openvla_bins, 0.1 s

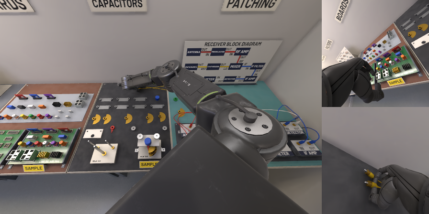R -147 -125 834, 5 49 87, 36 -82 44, 0, tips 15 30 89, 20 48 91, 6 37 54, -8 34 48, -18 33 44. L -513 184 347, -16 65 75, 45 72 -53, 12, tips 14 -22 90, 14 -57 92, 5 -36 62, -8 -34 55, -18 -33 49. Base. Head -42 53. Camera 1443, 0 -60 -80

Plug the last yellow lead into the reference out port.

128 130 127 126 125 124 0 128 128 128 128 128 128 128 129 127 128 128 128 128 129 128 128 128 128 128 128 128 40 128 128 128 128 128 128 128 128 128 128 128 128 128 128 128 128 128 128 128 128
